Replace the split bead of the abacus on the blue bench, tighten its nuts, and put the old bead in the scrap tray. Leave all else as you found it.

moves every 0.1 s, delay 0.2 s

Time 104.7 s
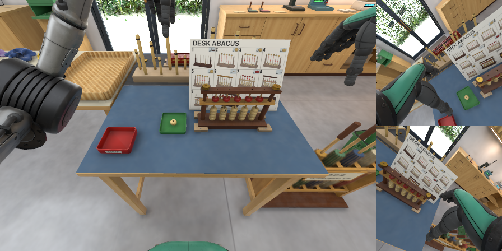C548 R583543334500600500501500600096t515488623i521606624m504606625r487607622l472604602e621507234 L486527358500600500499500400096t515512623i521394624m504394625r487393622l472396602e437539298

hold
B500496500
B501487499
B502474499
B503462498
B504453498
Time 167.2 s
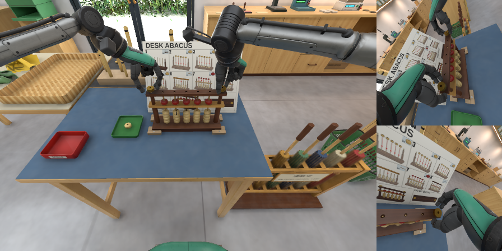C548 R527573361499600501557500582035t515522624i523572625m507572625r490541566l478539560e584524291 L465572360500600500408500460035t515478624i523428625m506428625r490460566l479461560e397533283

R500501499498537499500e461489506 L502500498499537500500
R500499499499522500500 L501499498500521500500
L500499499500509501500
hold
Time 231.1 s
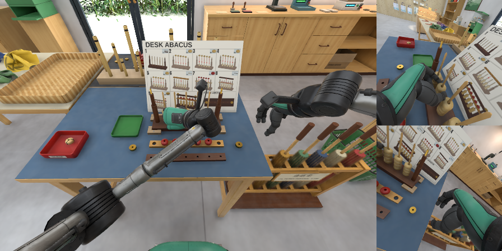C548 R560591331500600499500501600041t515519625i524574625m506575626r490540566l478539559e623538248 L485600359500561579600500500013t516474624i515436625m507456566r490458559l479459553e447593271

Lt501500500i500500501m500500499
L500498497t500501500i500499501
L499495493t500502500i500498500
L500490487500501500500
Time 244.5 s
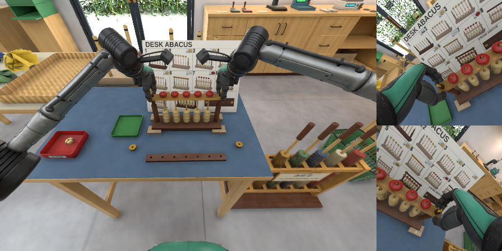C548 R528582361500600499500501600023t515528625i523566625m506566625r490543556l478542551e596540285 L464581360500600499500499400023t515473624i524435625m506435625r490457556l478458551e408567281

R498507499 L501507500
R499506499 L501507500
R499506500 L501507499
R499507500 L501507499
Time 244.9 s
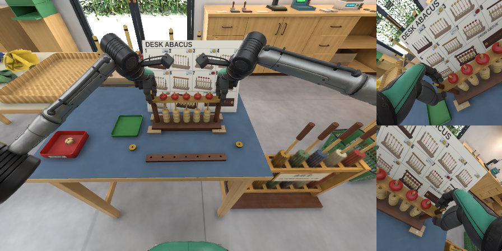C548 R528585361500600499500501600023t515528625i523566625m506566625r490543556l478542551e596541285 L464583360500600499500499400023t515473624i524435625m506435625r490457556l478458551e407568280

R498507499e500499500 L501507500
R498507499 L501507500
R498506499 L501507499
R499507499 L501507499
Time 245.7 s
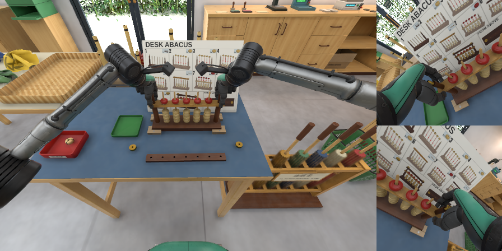C548 R528590361500600499500501600023t515527625i523566625m506566625r490543556l478542551e597542284 L464588360500600499500499400023t515473624i524435625m506435625r490457556l478458551e407570279

L501500500
hold
hold
hold
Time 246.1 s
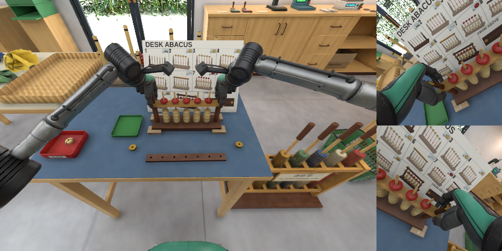C548 R528590361500600499500501600023t515527625i523566625m506566625r490543556l478542551e597542284 L464588360500600499500499400023t515474624i524435625m506435625r490457556l478458551e407570279

hold
R498501500 L501501500
R498502500 L501502500
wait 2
Rt502508498i500496499m500497499 Lt501493498i500504499m500503499
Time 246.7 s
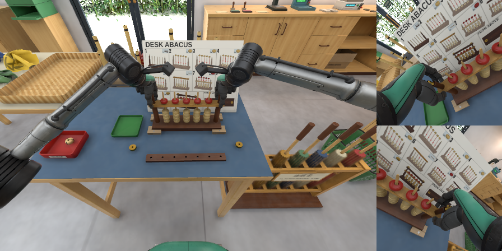C548 R528590361500600500500500600023t515528625i523566625m506566625r490543556l478542551e596542285 L464588360500600499500499400023t515473624i524435625m506435625r490457556l478458551e407570279

Rt500499500i500499500m500499500 Lt500501500i500501500m500501500
Ri500501500m500501500 Li500499500m500499500
R501500499t500499500i500502500m500502500 L499501499t500501500i500498500m500498500
R511498499t500499500i500503500m500503500 L488498499t500501500i500497500m500497500
R523496498t500498500i500503500m500503500 L476495498t500502500i500497500m500497500
R533495493t500493500i500506500m500506500r500498504l500499503 L467494492t500506500i500493500m500493500r500500503l501502502
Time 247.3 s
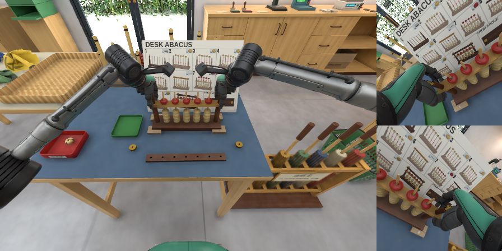C548 R528590361500600500500500600028t514525625i523568625m506568625r490543556l478542551e597542284 L464589360500600499499499400027t515476624i524433626m507433625r490457556l478458551e407570279

R537495485t501494500 L464495483t500505500r500501504l501503503
R526499468r500498507l501498505 L475499468r500502507l500502505
R509505453l500499503e525498472 L492505454
R495511447r500500504l500500503e519500477 L506511447500500500500t501500500r500500503l501501503
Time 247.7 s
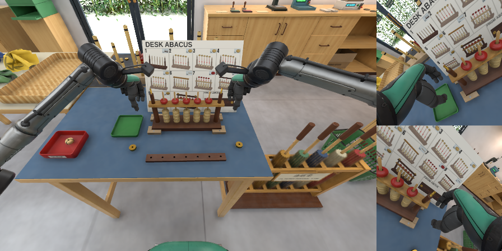C548 R542588357500600500500500600039t515519625i523573625m506574625r490541559l478541554e605542277 L451587355500600500500500400039t514481624i524426626m507426625r490458559l479461554e398569273

R488515449r500500502l500500502e512503484 L512515448r500500502l501500502
R481520453r500500502e505507492 L520520453r500500502
R476522458r500500502l500500501e499509500 L525523459l500500501
R475523465t500501500l500500501e495510506 L525524465r500500502l500500501
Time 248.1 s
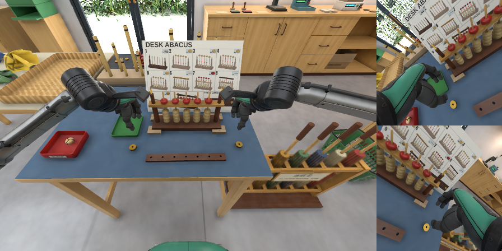C548 R540593336500600500500500600040t515519625i523574625m506574625r490540564l478540558e613542268 L453591334500600501500501400040t515481624i524426626m507426625r490459564l479461558e389571261

R478524471 L522525470l500500501
R484524479l501499501 L516525478
R490523486l501499501 L511524485l500500501
R494520492500499501500 L506521492
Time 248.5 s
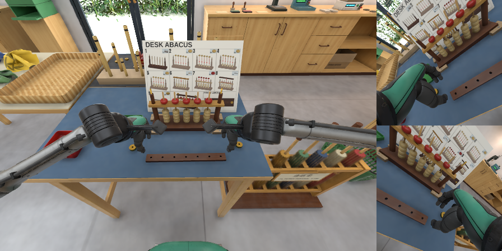C548 R530603322500600500500500600040t515519625i523574625m506574625r490541566l478540559e612546269 L463602320500600500500500400040t515481624i524426626m507426625r490459566l479461559e390575256

R497516496 L503516496500500500500
R500509499500500500500 L500509499
L500503500
R500500500 L500500500
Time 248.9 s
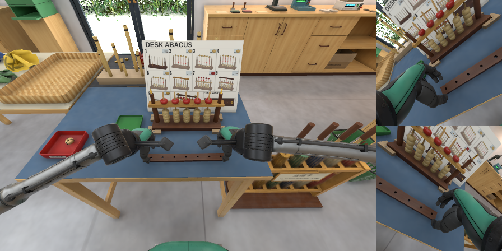C548 R528611319499600500499500600040t515520625i523574625m506574625r490541566l479539559e610551269 L465610317500600500500500400040t515481624i524426626m507426625r490459566l479461560e390578253

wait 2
R500505500 L498504500
R500510500500499500500 L496510500500499500500
R499513500 L497513500
R499513500 L499513500
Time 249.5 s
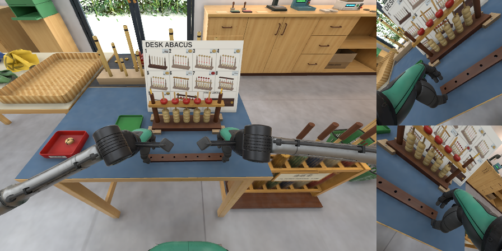C548 R528612319500600500500500600040t515520625i523574625m506574625r490541566l479539559e610551269 L465610318500600500500500400040t515481624i524426626m507426625r490459566l479461560e390579252

R500511500 L500510500e498499499
R500507500 L500508500
R500503500
hold
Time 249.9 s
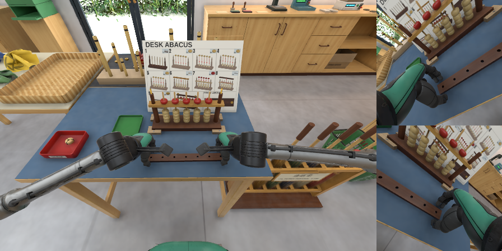C548 R528617319500600499499501600040t515520625i523574625m506574625r490541566l479539559e610554269 L464616318500600500501500400040t515481624i524426626m507426625r490459566l479461560e390579251

hold
R500501500 Li500499500
R500502500
Rt500499499
hold
Rm501500500 Lt499500500
hold
Rt500502500i500498500m500498500 Lt500497500i500502500m500502500
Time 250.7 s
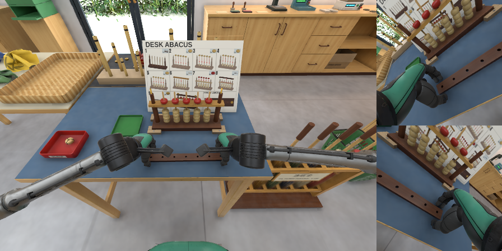C548 R528618319500600500499500600040t515519624i523574625m506574625r490541566l479539559e609554269 L464616318501600501501501400040t515481624i524426625m507426625r490459566l479461560e390579251

Rt500504500i500496500m500496500 Lt500495500i500505500m500504500
R501500500m500496500 L499500500m500504500
Rt500504500i500496500m500496500 Lt500495500i500505500m500504500
R500500499i500496500m500496500 Lt500496500i500505500m500504500
Rt500503500i500496500m500496500 L500500499t500496500i500505500m500504500
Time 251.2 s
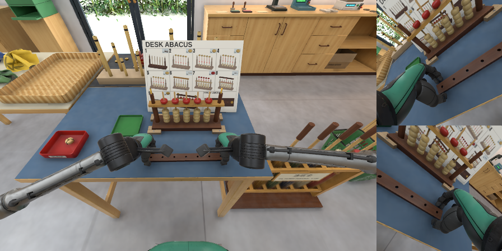C548 R528618319500600500499500600034t515522624i524571625m506571625r490541566l479539559e609554269 L464616318501600500501500400033t515477624i524429625m507429625r490459566l479461560e390579251

Rt500503500i500496500m500496500 Lt500496500i500506500m500504500
R500500500i500496500m500496500 Lt500499500i500501500m499500500
Rt500498500i500496500m500501500 L500500500t500494498i499503499m500502499r500500499l500499499
Ri500495500m500501500 Lt501488497i499505498m500504498r500500497l501499498
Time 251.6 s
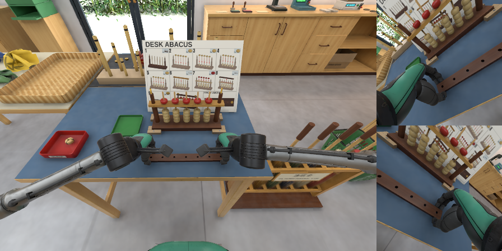C548 R528618319500600500499500600027t515525624i524567625m506566625r490541566l479539559e610554269 L464616318500600500501500400025t515474625i524434626m507433625r490459566l479461560e389579251

Rt500504500i500499500m500498500 Lt501485496i499507498m500506498l501500497
Rt500510499i499497499m500495499r500500498l500500498 Li499507498r500500497l501500497
Rt501515497i499495498m500493498r500500497 Li499508498m500507498r500500497
Ri499493498l501500497 Lr500500497l500500498
Rt501514496i499492497m499492497r500500497 Lr500500497l500500498
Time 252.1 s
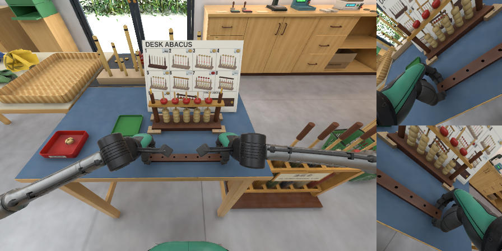C548 R528618319500600500499500600025t515525624i524565626m506565625r490541566l479539559e610554269 L464616318500600500501500400023t515472624i524434625m506434625r490459563l479461557e389579251

Ri499492498r500500497l501501498
Rr500500497l500500498 Lm499506498r499500497l500499498
Rr500500497l500500498
hold
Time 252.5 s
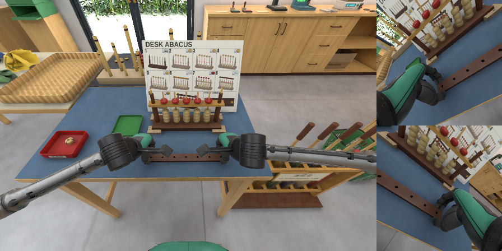C548 R528618319500600500499500600023t515526624i523564625m506564625r490540562l479539556e609554269 L464616318500600500501500400023t515472624i524434625m507434625r491460560l479461554e389579251

Rt501515497r500501497l500501498 Lr500499498l500499499
hold
hold
R500493500r499501498l500501499 L500492500r500498499l500499499
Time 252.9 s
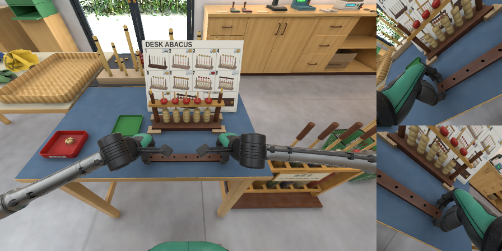C548 R528618319500600500499500600023t515526624i523564625m506564625r491541558l479540553e609554269 L464616318500600500501500400023t515472624i524434625m506434625r490459557l478459552e389579251

R500484500e502491501 L500483500
R500472500e503486501 L500471500
R500462500e504483501 L500462500
R501452500 L500453500
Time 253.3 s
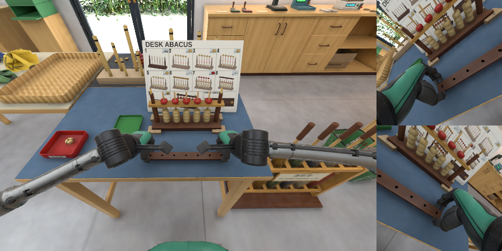C548 R528614319500600500499500600023t515526624i523564625m506564625r490542556l478541552e610553269 L464612318500600500501500400023t515473624i524434625m506434625r490457556l478458551e389578252

R501447500 L500447500
R500444500 L501443501
R500444502 L501443503
R500446509e497477507 L500445510e510479532
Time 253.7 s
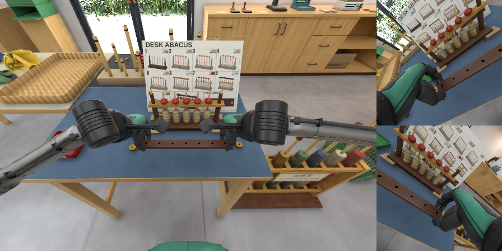C548 R528594319499600500499500600023t515526624i523564625m506564625r490542556l478541552e611545270 L464592318500600501501501400023t515473624i524434625m506434625r490457556l478458551e391575258

R500450519 L500449519e504465532
R500461533 L500461533e504465528
R501475545 L500475545e510477523
R501489552 L501489552
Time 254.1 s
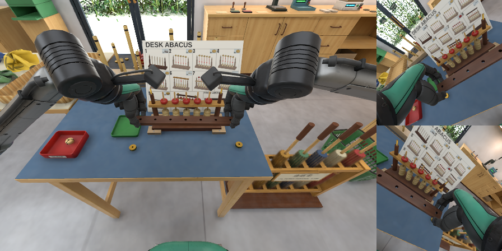C548 R528572325500600500499500600023t515526624i523564625m506564625r490542556l478541552e610537272 L464570323500600501501501400023t515473624i524434625m506434625r490457556l478458551e394566271

R501496553 L500496553
R501500548501501500500 L500500549
R501501542 L500501542
R500501535 L500502534
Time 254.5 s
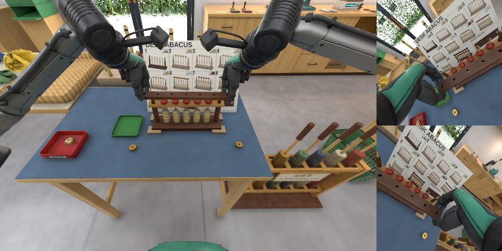C548 R528567345500600499499501600023t515526624i523564625m506564625r490542556l478541552e603535279 L464565344500600499500499400023t515473624i524434625m506434625r490457556l478458551e400559280

R500502528 L500502528
R500505519 L500505519
R501507511e497500502 L500507511
R501505505 L500506504
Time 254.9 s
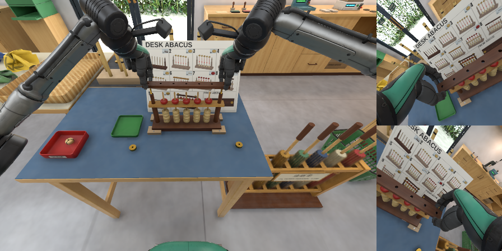C548 R528568359500600499500501600023t515526624i523564625m506564625r490542556l478541552e597535284 L465566357500600499501499400023t515473624i524434625m506434625r490457556l478458551e406557285

R500501501
hold
hold
hold
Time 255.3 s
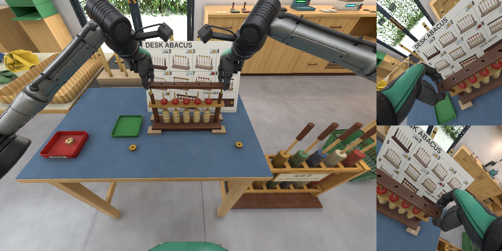C548 R528570361500600500500500600023t515526624i523564625m506564625r490542556l478541552e596536285 L465568359500600500500500400023t515473624i524434625m506434625r490457556l478458551e407558285

hold
R500500502 L499499500
L499500501
R500503501 L499502501
R500505500 L500505500
R500505500 L500505499
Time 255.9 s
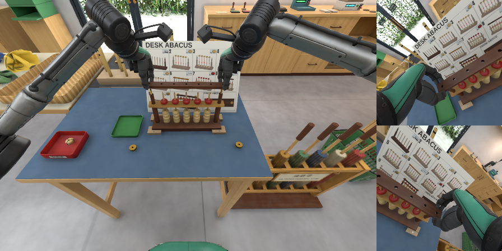C548 R528570362500600500500500600023t515526624i523564625m506564625r490542556l478541552e596536285 L464568360500600500501500400023t515473624i524434625m506434625r490457556l478458551e407558285

R500505500 L500505499
R500505500 L500505499
R500505499 L500505500
R500505499 L500505500
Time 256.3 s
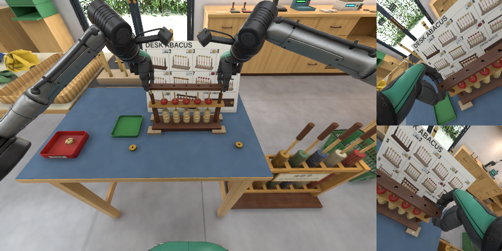C548 R528572362500600500500500600023t515526624i523564625m506564625r490542556l478541552e596537285 L464570360500600500501500400023t515473624i524434625m506434625r490457556l478458551e406559284

R500505500 L500505500
R500505500 L500505499
R500505500 L500505499
R500505499 L500505500
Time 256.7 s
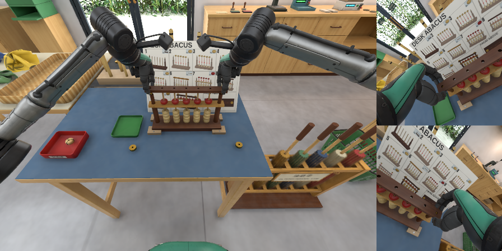C548 R528575362500600500500500600023t515526624i523564625m506564625r490542556l478541552e596538285 L464572360500600500501500400023t515473624i524434625m506434625r490457556l478458551e406560284

R500505499 L500505500
R500505500 L500505500
R500504500 L500503499
Rt500515496i499494498m500494498r500501499l500501499
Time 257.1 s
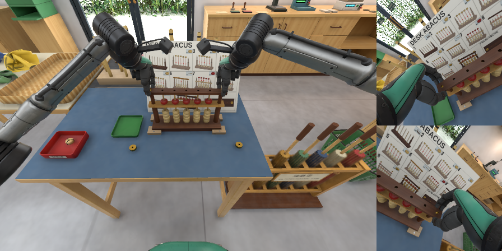C548 R528577362500600500500500600023t515526624i523564625m506564625r490542556l478541552e596539285 L464574360500600500501500400023t515473624i524434625m506434625r490457556l478458551e406561283

L500500500
R500500500
hold
hold
hold
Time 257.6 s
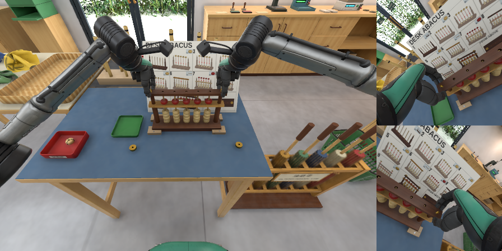C548 R528577362500600500500500600023t514526624i523564625m506564625r490543555l478542551e596539285 L464575360500600500501500400023t515473624i524434625m506434625r490457556l478458551e406562283

hold
hold
L500500500
L500501500
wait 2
L500502500
hold
Rt502515496m500493498
L500502500
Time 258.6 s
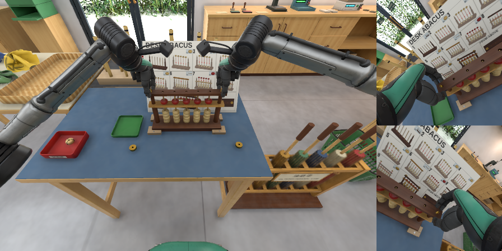C548 R528577362500600500500500600023t514526624i523564625m506564625r490543555l478542551e596539285 L464576360500600500501500400023t515473624i524434625m506434625r490457556l478458551e406562283

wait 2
Rt501508498i500496499m500496498 L500502500500501500500t500493498i499504499m500503499
Rt499500500i500499500m500499500 Lt501500500i500501500m500501500
R500500500t500499500i500501500m500501500 Lt500501500i500499500m500499500
R502499500t500499500i500502500m500502500 L498501500t500501500i500498500m500498500
R511497499t500498500i500503500m500503500 L488498499t500501500i500497500m500497500
R523495498t500498500i500503500m500503500 L477495498t500502500i500497500m500497500
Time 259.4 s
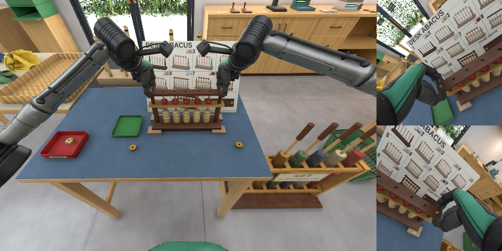C548 R528577362500600500500500600026t514524624i523565625m506565626r490543555l478542551e596539285 L465576360500600500500500400026t515474624i524434625m506434625r490457556l478458551e406562283

R533494493t500494500i500507500m500508500r500499504l500498503 L467493493t500506500i500494500m500494500r500501504l501502502
R537494485t500496500l500499503 L464494486l500501502
R526499469r500498507l501498505 L474499470r500503504l501502505
R511506454i500502500r500499504l501500503 L489506455r500501505
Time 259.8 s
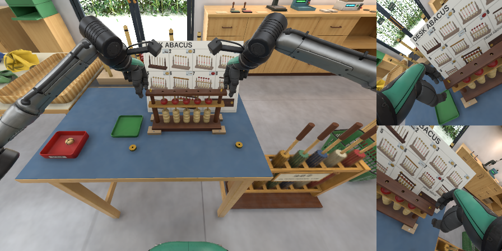C548 R536576361500600500500500600034t514521624i524570625m507570626r490542556l478542551e602539281 L456575359500600500500500400033t515477624i524429625m506429625r490458557l478459551e400562279

R503517451l500500503e523502472 L497517450r500501505
R502528456r500500502l500500502e519504474 L498528455r500500504l500500502
R503540467t501500500r500500502e513509479 L496539465l500500502
R504546478r500500502l500500501e509511484 L495545474
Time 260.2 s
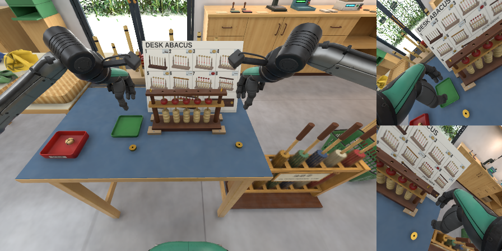C548 R544578345500600501500499600041t514519624i524574625m507575626r490541562l478540556e613540269 L449577343500600501500501400040t515481624i524426625m506426625r490460563l479461556e389563267

R504546486r500500502l500500501 L495545481r500500501l500500502
R503542489 L496541486
R502535492 L497535491
R501529495l501499501 L498530493
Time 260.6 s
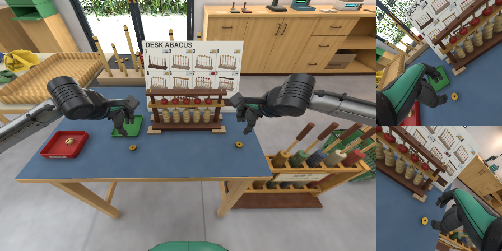C548 R545596334500600500500500600041t515519624i524574625m507575626r490540565l478540558e617544262 L447594331500600501500501400040t515481624i524426625m506426625r490460566l478461558e382564253

R501523498 L499523496e498500494
R500516499 L499516498
R500508500 L500508500
hold
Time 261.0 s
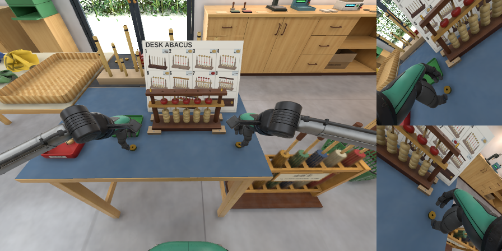C548 R546609332500600500499500600041t515519624i524574625m507575626r490540566l479539559e617548260 L447607328500600500500500400040t515481624i524426625m506426625r490460566l478461559e380565249

L500500500
hold
R500500500
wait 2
R502505500t500502500i500499500m500498500 L500505500t500498500i500501500
R503511500t500507499i500497500m500496499r500500499l500500499 L500511500t500493499i500504499m500503499r500500499l501500499
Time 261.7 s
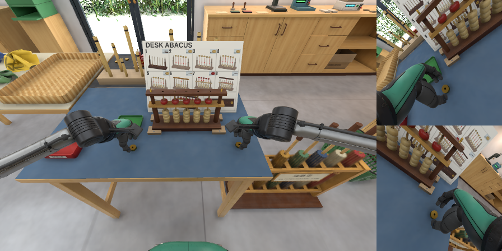C548 R546611332500600500499500600041t515519624i524574625m507575626r490540566l479539559e617548260 L446610328500600500500500400040t515481624i524426625m506426625r490460566l478461559e380565248

R503515501t500502500i500499500m500498500r500500501l500500501 L500515500t500498500i500501500m500501500r499500500l501500500
R501514501t500507499i500496499m500496499r500500499l500500499 L499514500t500494499i500503500m500503500r500500499l500500499
R500512500t500498500i500499500m500501500r500500501l500500501 L499512500t500502501i500499501m500500501r500500501l500500501
R500508499i500501500m500501500 L500508500i500499500
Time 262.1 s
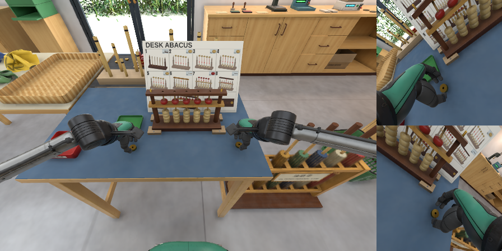C548 R547615332500600500499500600034t515523624i524572625m507572625r490540566l479539559e617550260 L446613328500600500500500400033t515477624i524429625m506428624r490460566l479461559e380567248

R500504499 L501504500
Ri500501500 L500503499t500502500
R500502500 Lr500500499
Rt500499501
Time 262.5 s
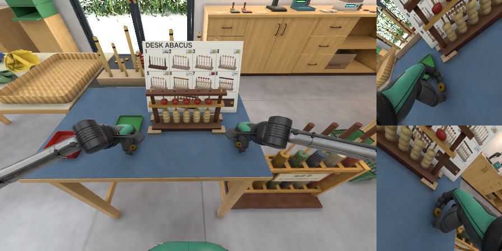C548 R547618332500600500499500600035t515522624i523572625m507572625r490540567l478539560e616551260 L446617329500600501500501400034t514477624i524428625m506428625r490460567l479461560e381568248

Rt500501501i500499501m500498501 Lt501498500i500502500m500503500
R500501500t500504500i500496500m500496500 L500501499t501496500i500504500m500505500
R500500500500501500500t500505500i500495500m500495500 L500500499i500505500
Rt500506500i500494500m500495500 Lt500496500i500505500m500505500
R500500500500500500500i500495500m500495500 Lt500496500i500505500m500505500
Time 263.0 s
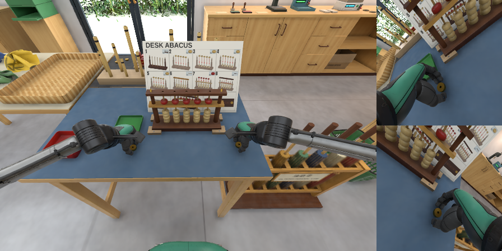C548 R547618332500600500500500600032t515523625i524570625m507569625r490540567l478539560e616551260 L446617329500600501500501400029t515475624i524430625m506431625r490460566l479461560e381568247

Rt500505500i500495500m500495500 Li500505500m500505500
Rt500506500i500495500m500495500 Lt500496500i500505500m500505500
Rt500501500i500495500m500499500 Lt500501500i500505500m500500499
Rt500506498i500498499m500498499r500500499l500500499 Lt500498499i500501499m500501499
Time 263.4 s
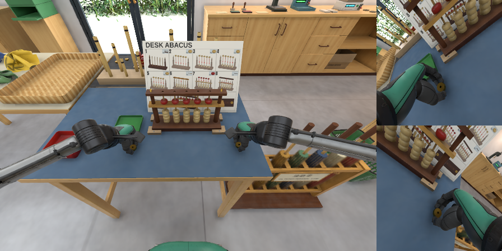C548 R547618332500600500500500600022t515527625i524563626m507564626r490540567l478539560e616551260 L446616328500600500500500400021t515472624i524436625m506436626r490460566l479461560e381568247

Rt501511497i499497499m500496498r500500497l501500497 Lt501492498i499502499m500503499r500500499l500500499
Rt501514496i499496498m499495497 L500500500t501487496i499504498m500506498r500500497l500500497
Ri499495498r500500497l501501497 Lt501486497i499505499m500506498l501500497
Rm500494498r500500497 Li499506499m500506498r500500497
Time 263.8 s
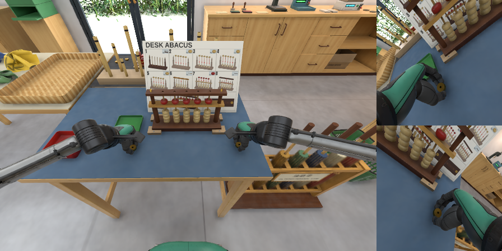C548 R547618332500600500500500600020t515528625i524562626m507563625r490540565l479539558e616551260 L446617328500600500500500400019t515472624i524437625m506437625r490460565l479461559e381568247

R500499500r500500497l500500498 L500498500t501488497r500500497l501499498
R500492500i499494498r500500497l500500498 L500492500i499506498l501500498
R500483500r500500497l500500498 L500484500m500507497r500500497l500500498
R500472500m499493497l500501498 L500472500
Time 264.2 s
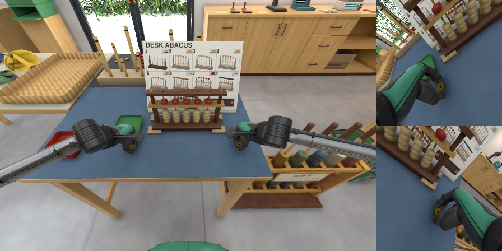C548 R547618332500600500500500600019t516529624i524563625m507564625r490540561l479540555e616551260 L446616328500600500500500400018t515471624i524437626m506437625r490460561l479460556e381568247

R500464499500498500500r500501497l500501498 L500463500500499500500r500499497l500500498
R500460499500491500500e507482493 L500455500500491500500
R500460500500482500500 L501450501500483500500r500499498l500499498
R500462501500474500500t500512497r499501499l500501499 L502448502500475500500
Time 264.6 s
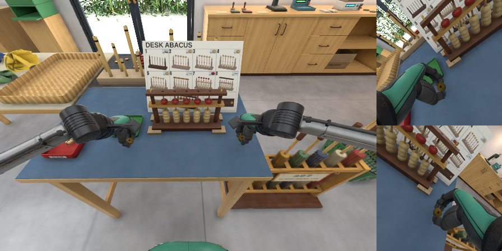C548 R547606332500600500498500600019t516529624i524562625m506563625r490541558l478541552e618548259 L446604328500600501502501400018t515471624i524437625m507438625r490460558l479460553e380565249

R500465500500471500500 L503450503499471501500e525504541
R500471501500474501500 L504459505499473501500r499499499l500499499e526500541
R500477502500479501500r500502499 L505468507499478501500e521489537
R499482502500481500500 L506474507500482500500e510469532
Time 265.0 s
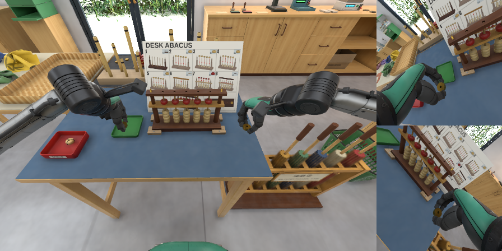C548 R547591332500600500463500593019t515529624i524562625m506563625r490542557l478542551e621541255 L447583329500600501536501407018t515471624i524437625m507438625r490459557l478459552e386566260

R498481502500481500500 L507474510500482500500r500498499e503445529
R498479503500480500500 L508476515500480500500e507435528
R497478505500479501500 L511477520500478500500e517436528
R496478507500477501500 L515481525500476500500e526444527
